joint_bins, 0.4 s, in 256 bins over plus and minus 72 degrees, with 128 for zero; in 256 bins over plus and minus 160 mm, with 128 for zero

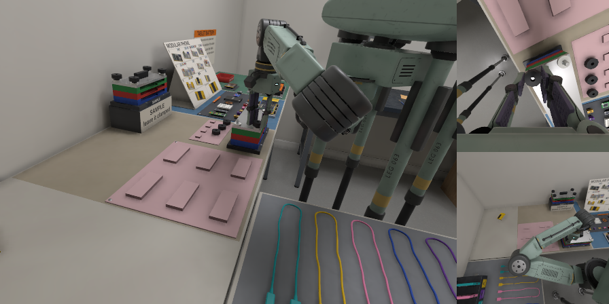R joints -37 103 54 143 -127 -100 45, 407 -147 107, 0 0 -100, 37 -93 0, 29. Torso joints 605. Base. Camera 866 466 381, -45 -76 -46, -88 47 9

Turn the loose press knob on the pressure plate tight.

129 128 128 128 128 127 210 48 128 128 128 128
